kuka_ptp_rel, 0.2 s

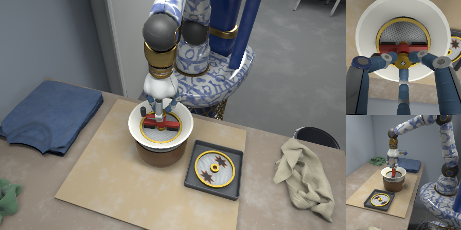R joints -12 12 8 105 -2 63 -70, 445 136 1002, 0 0 -100, -2 100 0, 23, tips 0 -20 145, 17 9 145, -16 11 145. Torso joints 484. Base. Camera 789 416 1507, -53 -37 -76, -60 80 4

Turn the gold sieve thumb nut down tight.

PTP_REL {A1 -2.40, A2 -0.12, A3 -2.72, A4 -0.05, A5 0.65, A6 0.03, A7 25.30}
GRIP(8.0)
